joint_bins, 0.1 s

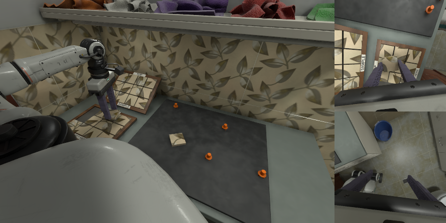R joints 135 61 -118 102 -67 98 -142, 419 -336 219, 0 0 -100, 0 -100 0, 128. L joints 93 117 -89 99 -90 94 -59, 203 635 72, 0 -1 -100, -65 -76 1, 55. Torso joints 312. Base. Head 56 38. Camera 118 72 474, 44 65 -62, 83 -56 0

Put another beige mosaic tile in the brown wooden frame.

128 128 128 127 128 129 128 255 127 125 130 109 128 128 100 94 127 128 128 128 128 128
